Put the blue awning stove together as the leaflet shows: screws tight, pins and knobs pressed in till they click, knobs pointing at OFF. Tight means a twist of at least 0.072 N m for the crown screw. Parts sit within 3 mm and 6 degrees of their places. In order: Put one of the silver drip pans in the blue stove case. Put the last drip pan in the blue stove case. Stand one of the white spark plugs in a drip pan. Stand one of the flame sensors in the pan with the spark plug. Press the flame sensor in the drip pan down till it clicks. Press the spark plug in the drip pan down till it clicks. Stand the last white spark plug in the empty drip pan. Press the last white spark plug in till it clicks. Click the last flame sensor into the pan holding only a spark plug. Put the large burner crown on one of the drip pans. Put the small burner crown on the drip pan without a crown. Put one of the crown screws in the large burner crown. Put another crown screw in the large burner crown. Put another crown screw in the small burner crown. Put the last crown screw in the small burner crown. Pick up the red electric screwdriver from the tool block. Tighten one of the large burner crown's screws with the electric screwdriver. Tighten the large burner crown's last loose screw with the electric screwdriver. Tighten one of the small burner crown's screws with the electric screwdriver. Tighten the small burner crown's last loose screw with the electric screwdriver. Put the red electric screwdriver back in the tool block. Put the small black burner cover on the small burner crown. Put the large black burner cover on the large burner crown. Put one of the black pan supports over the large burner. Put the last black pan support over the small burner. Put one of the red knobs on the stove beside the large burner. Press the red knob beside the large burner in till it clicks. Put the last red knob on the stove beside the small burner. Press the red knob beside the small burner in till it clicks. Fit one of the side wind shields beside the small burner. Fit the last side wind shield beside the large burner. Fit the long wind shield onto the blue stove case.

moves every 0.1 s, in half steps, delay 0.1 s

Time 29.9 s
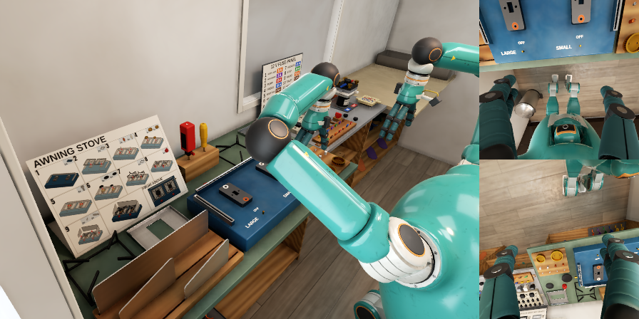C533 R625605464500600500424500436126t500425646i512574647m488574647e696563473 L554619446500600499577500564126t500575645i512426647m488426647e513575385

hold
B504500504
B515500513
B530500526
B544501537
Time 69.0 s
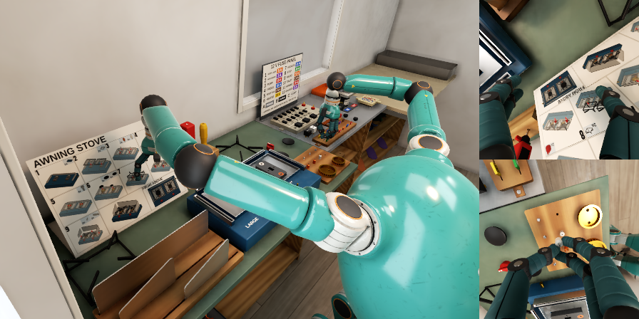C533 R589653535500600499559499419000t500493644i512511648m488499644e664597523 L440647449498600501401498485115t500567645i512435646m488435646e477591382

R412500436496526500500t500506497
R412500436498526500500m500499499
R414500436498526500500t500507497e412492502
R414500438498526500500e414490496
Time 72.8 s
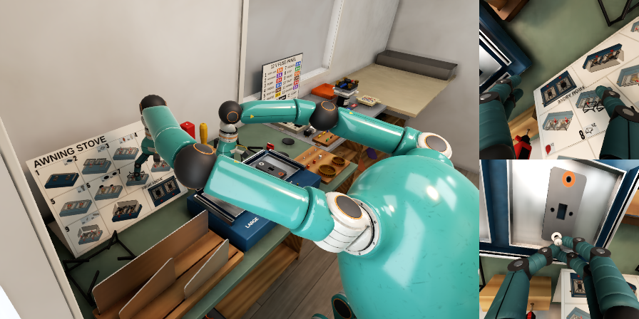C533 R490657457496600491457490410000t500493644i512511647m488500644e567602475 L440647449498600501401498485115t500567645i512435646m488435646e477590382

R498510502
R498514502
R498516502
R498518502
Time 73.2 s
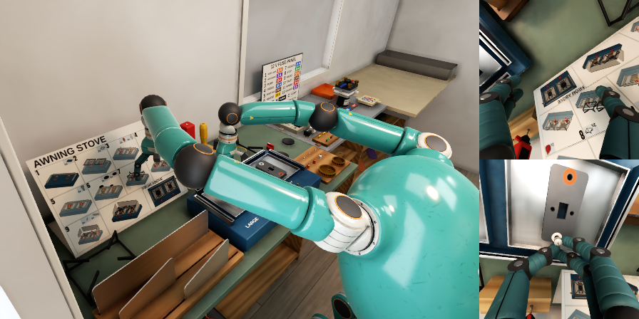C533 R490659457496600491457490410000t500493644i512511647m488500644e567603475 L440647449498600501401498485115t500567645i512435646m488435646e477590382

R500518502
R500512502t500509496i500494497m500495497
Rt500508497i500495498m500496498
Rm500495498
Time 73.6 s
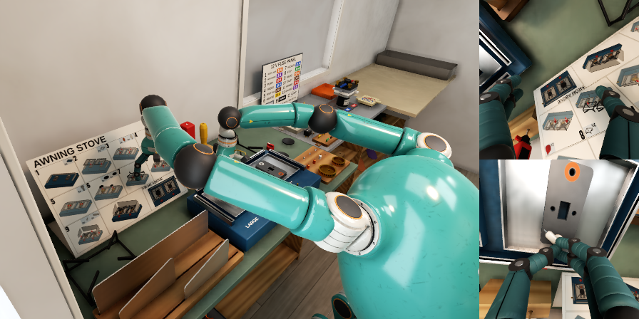C533 R490662457496599491457490410000t500496643i512503644m488501645e567605475 L440647449498600501401498485115t500567645i512435646m488435646e477590382

Rt500508496i500495498
Ri500494498
Rt500503498i500499499m500498499
R500500502t500494501i500507501m500507501
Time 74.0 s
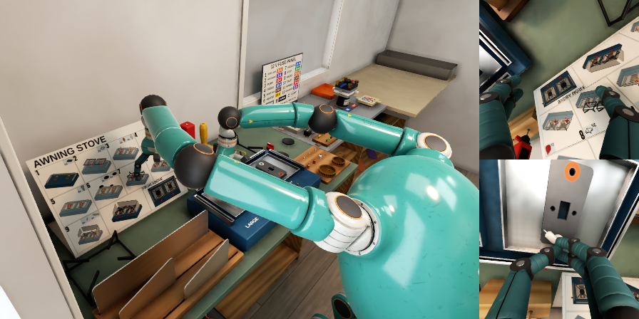C533 R490662457496599491457490410000t500497643i512503645m488502645e567605475 L440647449498600501401498485115t500567645i512435646m488435646e477590382

Rt500488502i500512502m500513502
Rt500488502i500513502m500513502
hold
R500498498i500504500
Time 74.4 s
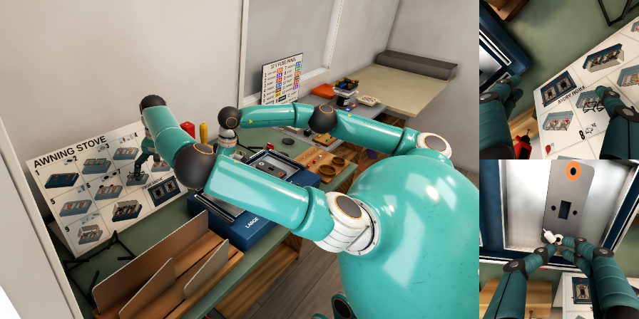C533 R490662457496600491457490410011t500486645i512514646m488513647e567605475 L440647449498600501401498485115t500567645i512435646m488435646e477590382

R504484498i500501500
R508472498
R506478498
hold
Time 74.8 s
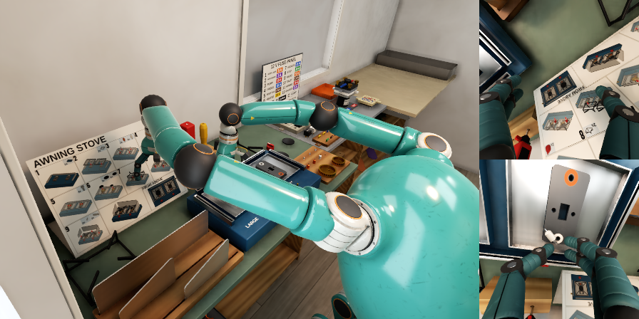C533 R491658457496600491457490410015t500484645i512516646m488516647e567602476 L440647449498600501401498485115t500567645i512435646m488435646e477590382

R500500500
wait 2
R500500496
R500500494
hold
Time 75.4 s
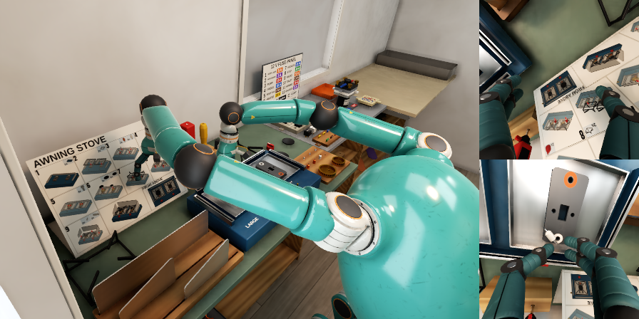C533 R491658457496600491457490410015t500484645i512516646m488516647e567602476 L440647449498600501401498485115t500567645i512435646m488435646e477590382

R500500498
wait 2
Rt500504500i500497500m500495500
Rt500505500i500496500m500494500
Rt500505500i500496500
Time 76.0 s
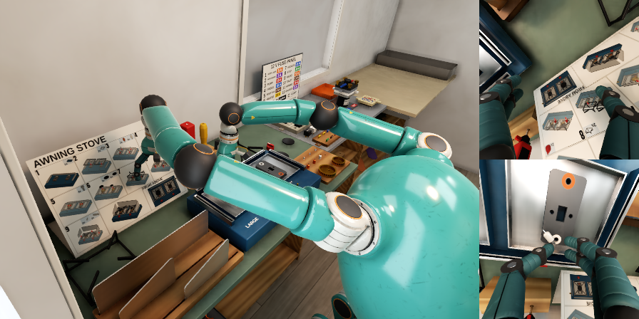C533 R491658456496600491457490410014t500484645i512515646m488515647e567602476 L440647449498600501401498485115t500567645i512435646m488435646e477590382

Rt500505500i500496500m500494499
Rt500505500i500496500m500494500
Rt500505500i500496500m500495500
Rt500504500i500496500m500496500
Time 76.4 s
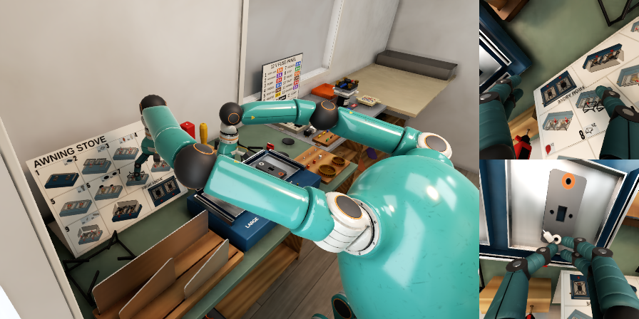C533 R491658456496600491457490410002t500491645i512511646m488508647e567602476 L440647449498600501401498485115t500567645i512435646m488435646e477590382

Ri500496500
Ri500496500
Rt500505498i500497499m500496498
Rt500511495i500493497m500491496
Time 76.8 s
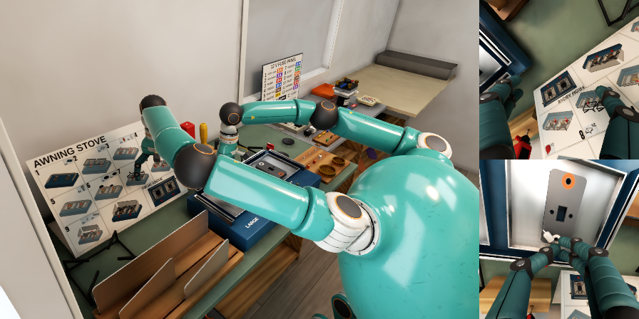C533 R491658456496600491457490410000t500494646i512506646m488505647e567602476 L440647449498600501401498485115t500567645i512435646m488435646e477590382

Rt500517491i500489494m500486493
Rt500510495i500494497m500492496
Rt500502499i500500499m500498499
Rt500501500i500501501m500499500
R500504502t500500499
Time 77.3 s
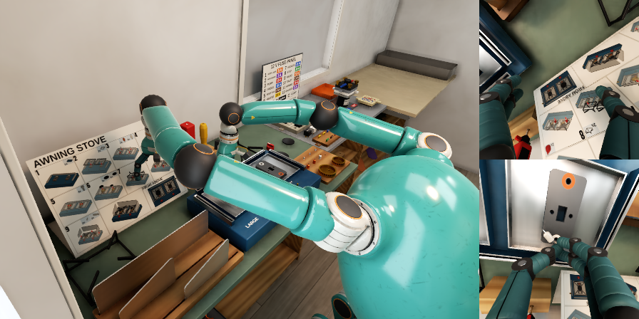C533 R491658456496600491457490410000t500497644i512505645m488504646e567602476 L440647449498600501401498485115t500567645i512435646m488435646e477590382

R500508504t500501499
R500514504t500501499m500498499
R500518504i500499499
R500522502
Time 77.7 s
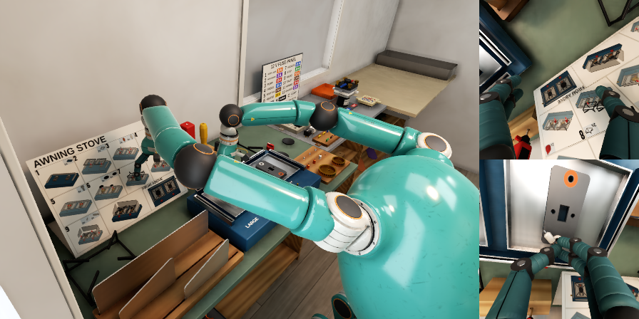C533 R491660457496600491457490410000t500496645i512505646m488504646e567603476 L440647449498600501401498485115t500567645i512435646m488435646e477590382

R500522502
R502520502t500505497i500496498m500494497
Rt500505498i500494498m500493497
Rt500514492i500488495m500486493
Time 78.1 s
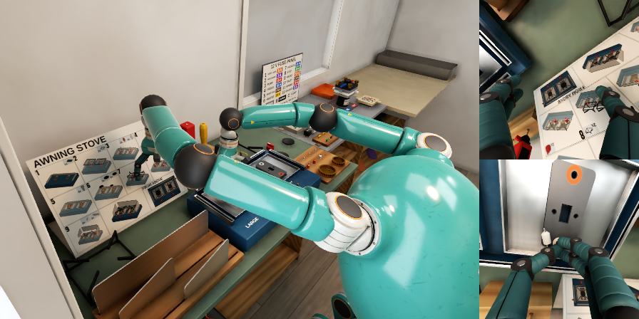C533 R491663457495599491457490411000t500498643i512505645m488504646e567605477 L440647449498600501401498485115t500567645i512435646m488435646e477590382

R500510500t500520488i500483492m500481490
Rt500520488
R500506502t500515490i500488494m500486492
R500500502t500501497i500499498m500498497
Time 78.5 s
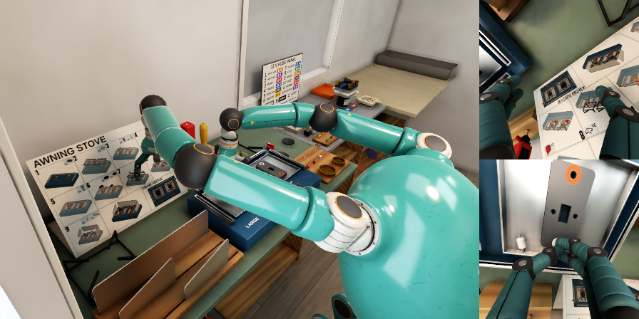C533 R491663457496599491457490411000t500500642i512503644m488502645e567605477 L440647449498600501401498485115t500567645i512435646m488435646e477590382

R500496502t500487502i500510502m500510501
R500494500t500484503i500513502m500514501
R500494500m500512502
hold
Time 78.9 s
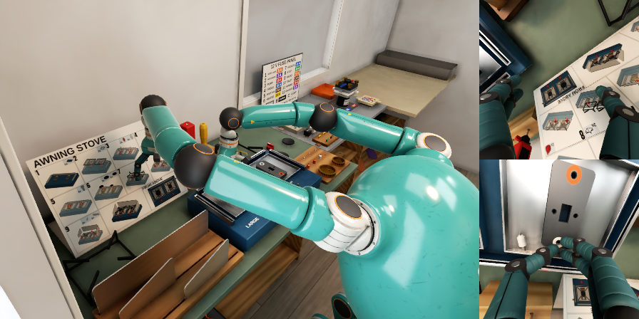C533 R491662457496600491457490410006t500488644i512512646m488511646e568604477 L440647449498600501401498485115t500567645i512435646m488435646e477590382

Rt500495501
hold
R500500500t500497501 Li500502500m500502500
R508492504500496500500 L510502504500508500500t500491500i500510500m500510500
R522480508500490500500 L524504508500518500500t500488500i500513500m500513500
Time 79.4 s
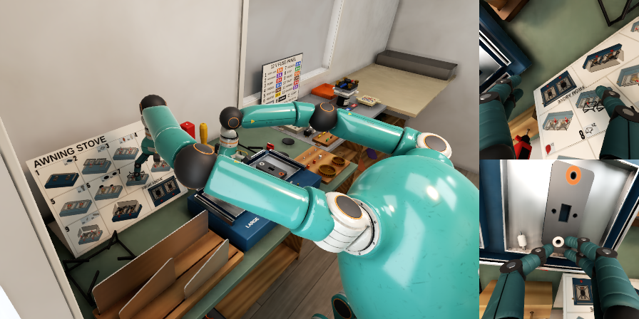C533 R491662457496600491457490410016t500483645i512516646m488515647e568604477 L440647449498600501401498485115t500567645i512435646m488435646e477590382

R544476516500482500500t500501500 L534504512500526500500t500489500i500513500m500513500
R566480524500474498500 L542506514500532500500t500493500i500513500m500513500
R580482530498468498500e560474582 L546508514500536500500t500495500i500513500m500513500
R584482532498466498500e564474576 L544506514500536500500t500495500i500513500m500513500
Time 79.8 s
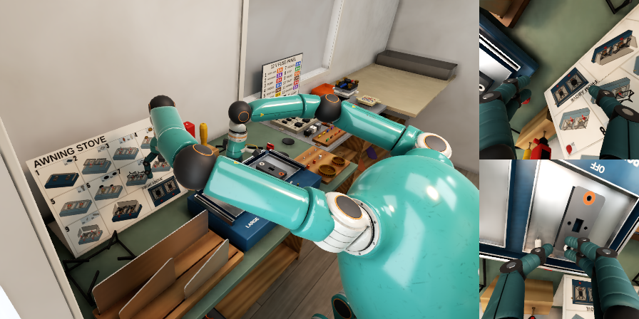C533 R500657461497600491469491405017t500482646i512516646m488515647e574600489 L447648451498600501400498504088t500555646i512450646m488450646e477590381

R586482532500466498500 L544506516498536500500t500493500i500512500m500513500
R586482530500466498500 L546506516498534500500t500491500i500512500m500512500
R586484530498464498500 L546508514500534498500t500490500i500512500m500512500
R584482532498464498500 L546508514500536498500t500490500i500512500m500512500
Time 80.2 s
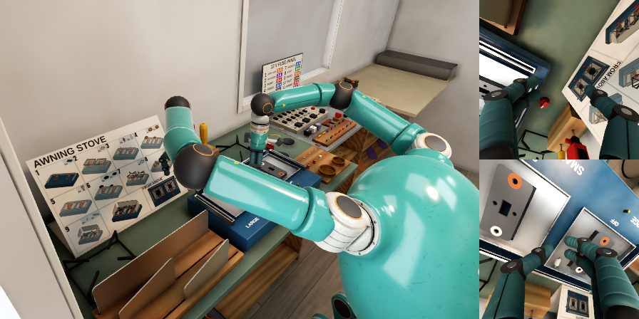C533 R519653468499600491494491401016t500483646i512516646m488515647e589595504 L457649454498600500405498530066t500547646i512465646m488465646e477590381

R584482532500466498500 L546508514500536500500t500489500i500512500m500512500
R582482530500468498500 L546508516500536500500t500488500i500512500m500511500
R570484524500472498500 L544506516500536500500t500488500i500510500m500510500
R554488520500478498500 L544506516500536500500t500488500i500505500m500504500
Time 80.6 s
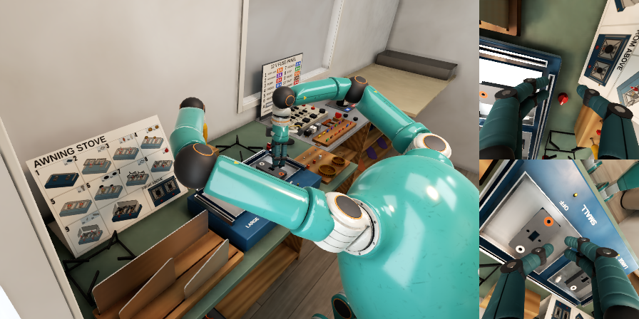C533 R537649476501600490520490403016t500483646i512516646m488515647e604593515 L467651457499600501417499555039t500535646i512478647m488478646e477590382

R532494512500486498500 L544508514498534498500t500488500i500503500m500504500e504496514
R514498506 L544508514498534498500t500494500i500501500m500501500e504496516
L546506514500536500500t500491497i500509498m500509498e504496516
R498500500 L546506514500536500500t500496500i500501500m500501500
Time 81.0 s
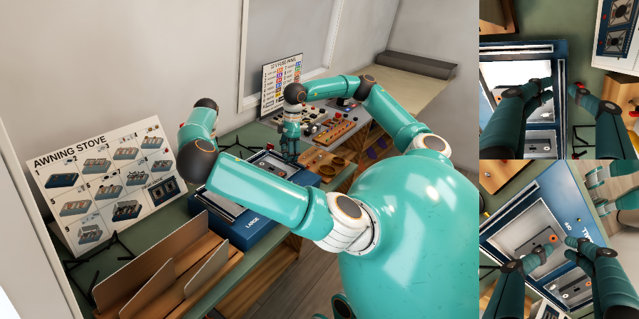C533 R545647479503600491531491405016t500483646i512516646m488515647e611593518 L477653461500600500434500576020t500521646i512484647m488484646e478590385

L544508516500534500500t500490497i500506498m500506498
L544508516500534500500t500482493i500512495m500512495
R500500500 L546508514500536500500t500499500i500501500m500501500
L546506514500536498500t500506503i500494502m500494502
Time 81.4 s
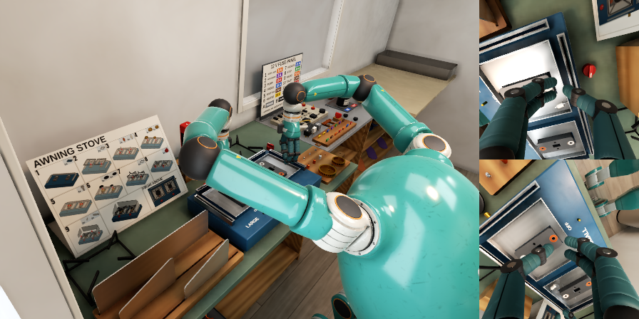C533 R545647479503600491531490405016t500483646i512516646m488515647e611593518 L487654464499600500457499590002t500510642i512491644m488491644e478590389

L544506516500536498500
L544508516498534500500m500494502
L540506514500532500500
L534506510500526500500
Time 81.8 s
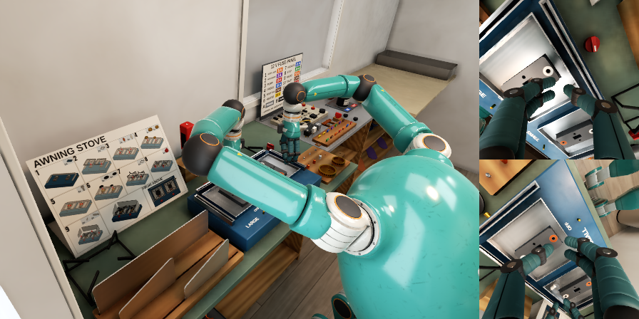C533 R545647479503600491531490405016t500483646i512516646m488515647e611593518 L497656467500600500483500599013t500516645i512486646m488486646e480590394

L522504506500516500500
L510502504500508500500
hold
hold
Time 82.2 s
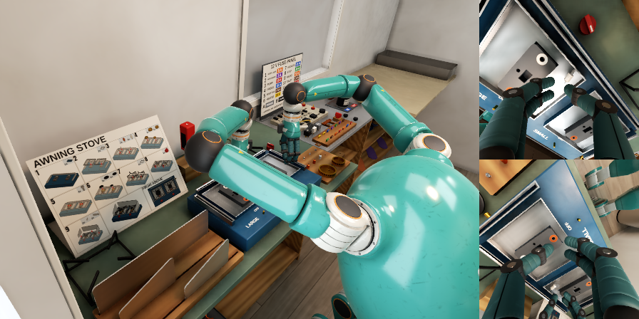C533 R545647479503600491531490405016t500483646i512516646m488515647e611593518 L502657469500600500497500600014t500516645i512486646m488485647e480591397

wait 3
Lm500487500
Lm500480501
Lm500473503
Lm500473501
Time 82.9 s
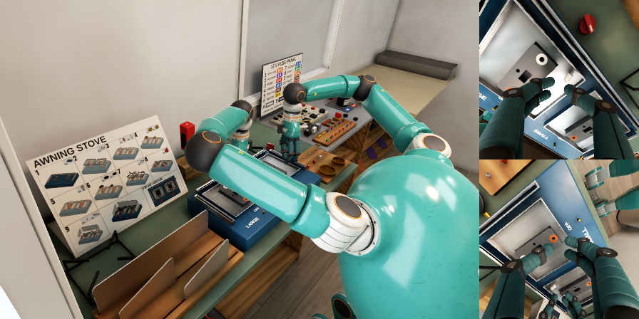C533 R545647479503600491531490405016t500483646i512516646m488515647e611593518 L502657469500600500497500600018t500516645i512485646m488476647e480591397

Lm500473499
Lm500473496
Lm500473494
Lm500473492
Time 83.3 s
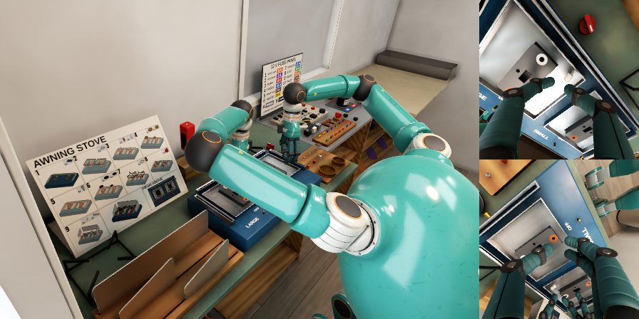C533 R545647479503600491531490405016t500483646i512516646m488515647e611593518 L502657469500600500497500600037t500516646i512485646m488440647e480591397

Lm500478492
Lm500483493
Lm500487494
Lm500490495
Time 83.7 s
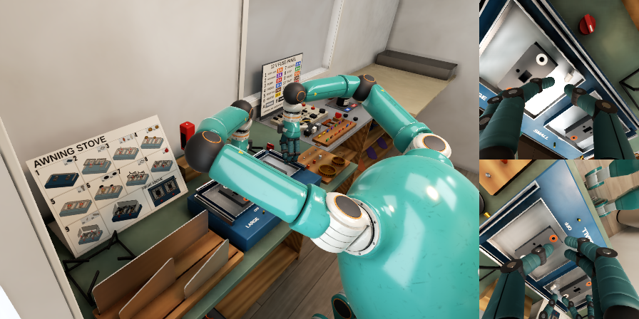C533 R545647479503600491531490405016t500483646i512516646m488515647e611593518 L502657469500600500497500600049t500516646i512485646m488415639e480591397

L500502500m500497498
L498512508500502500500m500498499
L498524516500504500500m500498499e504506518
L498528518m500499499e504506516
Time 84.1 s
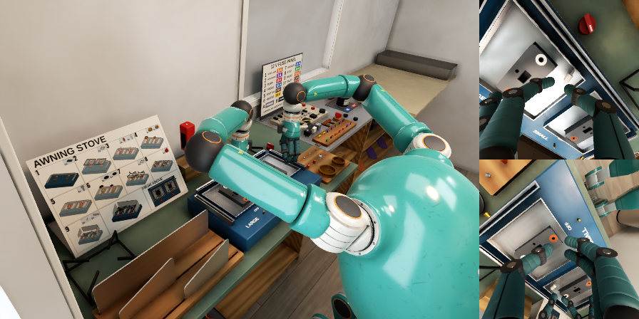C533 R545647479503600491531490405016t500483646i512516646m488515647e611593518 L502658469500600500498500600053t500516645i512485646m488408635e480591397

L498524512500502500500m500498499
L498522506
L500518502m500499500
L500512500m500499499
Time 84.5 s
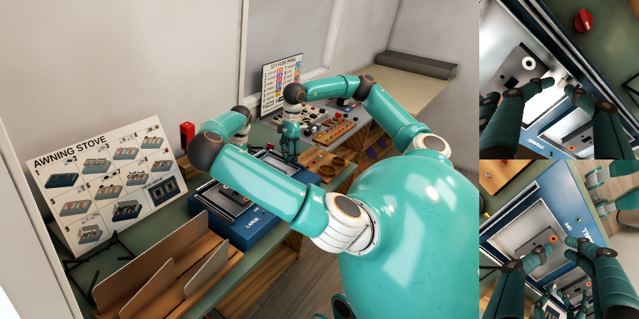C533 R545647479503600491531490405016t500483646i512516646m488515647e611593518 L501663472500600500499500600054t500516645i512485646m488405634e481593400

Lm500498499
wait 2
Lm500498499
Lm500498498
Lm500497498
